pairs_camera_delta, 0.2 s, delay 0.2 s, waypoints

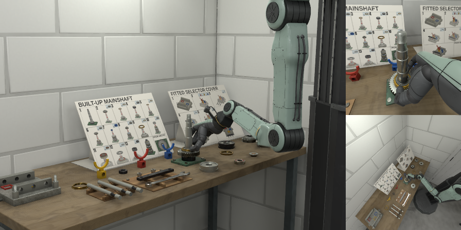R 67 143 1970, -55 84 -2, -30 -17 94, 33, tips 22 21 134, 21 92 135, 8 54 75, -14 52 68. Base. Camera 1362, 0 -98 -17

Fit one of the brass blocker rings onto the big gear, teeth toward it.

position x=+9 y=-7 z=+3 rotation rx=+0.1 ry=+0.6 rz=-0.1 grip=+7 thumb thumb_x=-2 thumb_y=-6 thumb_z=+10 index index_x=-1 index_y=+6 index_z=+10 middle middle_x=+0 middle_y=-1 middle_z=+5 ring ring_x=+0 ring_y=-1 ring_z=+4 | base forward=+0 left=+0 turn_left=+0.0
